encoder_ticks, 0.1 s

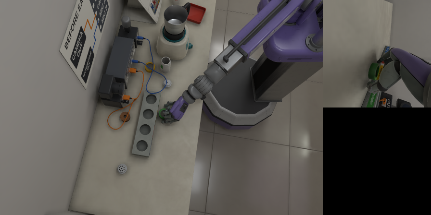R joints -41 71 69 -22 -15 -37, 600 424 15, 73 -14 -67, 19 98 0, 40, tips 15 7 122, 15 87 122, 6 36 86, -9 32 78, -18 32 70. Torso joints 700. Base. Camera 639 785 1169, -2 -32 -95, -100 1 2
1583,2856,69,1795,1882,1630,40,15,7,122,15,87,122,6,36,86,-9,32,78,-18,32,70,700,0,0,2048

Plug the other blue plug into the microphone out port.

1582,2856,69,1794,1882,1631,36,15,8,122,15,77,123,6,36,86,-8,31,77,-18,32,71,700,0,0,2048
